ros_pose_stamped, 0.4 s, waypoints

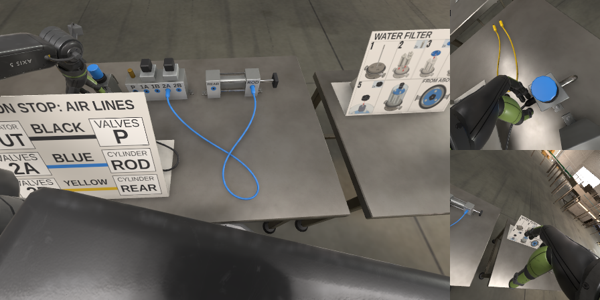R 364 -329 486, 0 0 -100, 100 0 0, 96, tips 15 -12 123, 24 105 124, 6 106 125, -10 40 69, -21 38 63. L 459 528 54, 19 -30 -94, 25 -91 34, 20, tips 15 -30 125, 24 -64 125, 6 -64 125, -10 -40 66, -21 -39 60. Base. Head 12 62. Camera 85 14 569, 46 10 -88, 21 -98 0
right_pose: {position: {x: 0.3641, y: -0.3293, z: 0.4858}, orientation: {x: -0.707, y: -0.707, z: 0.000, w: 0.000}}
right_gripper: {position: 0.0960}
right_thumb: {thumb_x: 0.0151, thumb_y: -0.0123, thumb_z: 0.1230}
right_index: {index_x: 0.0239, index_y: 0.1054, index_z: 0.1244}
right_middle: {middle_x: 0.0059, middle_y: 0.1063, middle_z: 0.1253}
right_ring: {ring_x: -0.0100, ring_y: 0.0400, ring_z: 0.0691}
right_little: {little_x: -0.0212, little_y: 0.0385, little_z: 0.0628}
left_pose: {position: {x: 0.4595, y: 0.5278, z: 0.0537}, orientation: {x: 0.974, y: 0.139, z: 0.073, w: 0.163}}
left_gripper: {position: 0.0196}
left_thumb: {thumb_x: 0.0153, thumb_y: -0.0296, thumb_z: 0.1245}
left_index: {index_x: 0.0241, index_y: -0.0639, index_z: 0.1254}
left_middle: {middle_x: 0.0060, middle_y: -0.0644, middle_z: 0.1253}
left_ring: {ring_x: -0.0098, ring_y: -0.0404, ring_z: 0.0660}
left_little: {little_x: -0.0213, little_y: -0.0392, little_z: 0.0595}
base: {forward: 0.0000, left: 0.0000, turn_left: 0.000}
head: {pan: 0.209, tilt: 1.082}

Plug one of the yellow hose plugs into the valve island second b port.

right_pose: {position: {x: 0.3644, y: -0.3295, z: 0.4857}, orientation: {x: -0.707, y: -0.707, z: -0.001, w: 0.001}}
right_thumb: {thumb_x: 0.0149, thumb_y: -0.0120, thumb_z: 0.1231}
right_index: {index_x: 0.0240, index_y: 0.1054, index_z: 0.1243}
right_middle: {middle_x: 0.0060, middle_y: 0.1063, middle_z: 0.1253}
right_ring: {ring_x: -0.0099, ring_y: 0.0399, ring_z: 0.0659}
right_little: {little_x: -0.0212, little_y: 0.0384, little_z: 0.0604}
left_pose: {position: {x: 0.4505, y: 0.5293, z: 0.0750}, orientation: {x: 0.975, y: 0.136, z: 0.069, w: 0.163}}
left_gripper: {position: 0.0194}
left_thumb: {thumb_x: 0.0153, thumb_y: -0.0297, thumb_z: 0.1245}
left_index: {index_x: 0.0238, index_y: -0.0646, index_z: 0.1254}
left_middle: {middle_x: 0.0061, middle_y: -0.0651, middle_z: 0.1254}
left_ring: {ring_x: -0.0099, ring_y: -0.0396, ring_z: 0.0656}
left_little: {little_x: -0.0207, little_y: -0.0389, little_z: 0.0595}
base: {forward: 0.0002, left: 0.0001, turn_left: -0.001}
